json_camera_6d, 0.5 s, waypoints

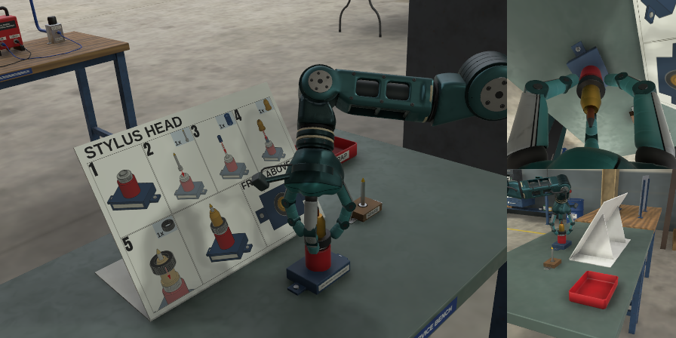R 106 110 922, 8 90 43, 24 -44 87, 47, tips 0 -32 153, 28 16 152, -28 16 152. Camera 1448, -8 -90 -43
{"arm": {"position": [0.106, 0.110, 0.922], "rotation": [-0.968, -0.039, 0.248, 0.240, -0.439, 0.866], "gripper": 0.047, "thumb": [0.000, -0.032, 0.153], "index": [0.028, 0.016, 0.152], "middle": [-0.028, 0.016, 0.152]}}

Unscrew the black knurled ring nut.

{"arm": {"position": [0.107, 0.110, 0.922], "rotation": [-0.282, -0.393, 0.875, 0.956, -0.193, 0.221], "gripper": 0.044, "thumb": [0.000, -0.030, 0.153], "index": [0.026, 0.015, 0.152], "middle": [-0.026, 0.015, 0.152]}}
